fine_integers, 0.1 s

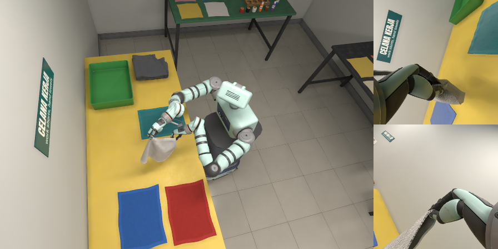R 662 79 456, 60 23 -76, 72 26 65, 0, tips 13 36 104, 18 41 105, 3 40 105. L 502 40 225, 36 27 -89, -87 44 -23, 0, tips 15 -34 104, 18 -46 105, 4 -40 103. Base. Camera 776 601 1532, -26 -43 -87, -92 38 9
66201,7932,45596,15023,21662,7996,0,1336,3603,10376,1837,4117,10521,326,3980,10494,50185,3976,22488,-14601,22405,332,0,1500,-3385,10378,1768,-4593,10519,417,-4021,10301,0,0,0

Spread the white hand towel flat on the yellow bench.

66352,8925,44793,14013,22215,8587,0,1984,7478,7542,1308,1213,8583,496,2600,9599,48149,5584,23496,-13875,23582,321,0,1986,-7296,7664,1588,-1816,8879,417,-3082,9694,-7,9,4
